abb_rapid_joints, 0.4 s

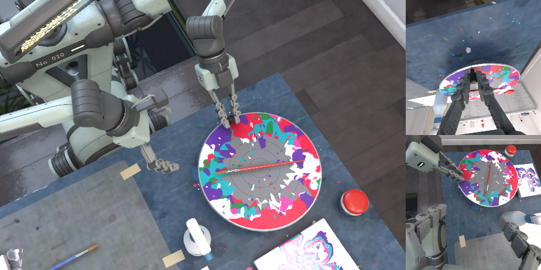R joints 129 16 -92 87 -55 70 4, 494 138 204, 17 47 -87, 94 -34 0, 116. L joints -19 104 49 131 -86 82 -129, 471 303 101, 54 0 -84, 0 100 0, 16. Torso joints 173. Camera 791 56 988, -33 17 -93, 47 88 0
T_ROB_R: MoveAbsJ [128.6,16.1,-91.8,87.3,-55.0,70.2,3.9], vmax, fine, tool0;
T_ROB_R: g_MoveTo 116.0;
T_ROB_L: MoveAbsJ [-18.6,103.7,49.3,130.6,-85.6,82.3,-129.1], vmax, fine, tool0;
T_ROB_L: g_MoveTo 15.6;
Set_torso [173.3];

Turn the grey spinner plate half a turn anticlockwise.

T_ROB_R: g_MoveTo 115.5;
T_ROB_L: MoveAbsJ [-18.6,103.6,49.3,130.4,-85.5,82.2,-129.4], vmax, fine, tool0;
T_ROB_L: g_MoveTo 45.7;
